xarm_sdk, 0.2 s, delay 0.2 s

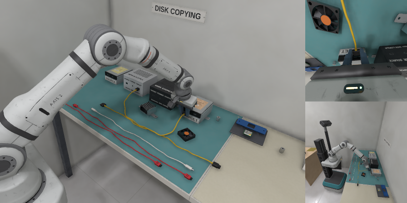R 767 -115 59, 35 4 -93, -12 99 0, 23. Base. Camera 44 -546 637, 63 56 -54, 70 -72 7
arm.set_servo_cartesian([767.4, -114.8, 58.5, 179.8, 20.8, -173.4])
arm.set_gripper_position(175)
base.move(0.0, 0.0, 0.0)

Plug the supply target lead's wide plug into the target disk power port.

arm.set_servo_cartesian([784.9, -112.7, 58.8, 179.8, 20.9, -173.4])
arm.set_gripper_position(0)
base.move(-0.1, 0.0, 0.0)
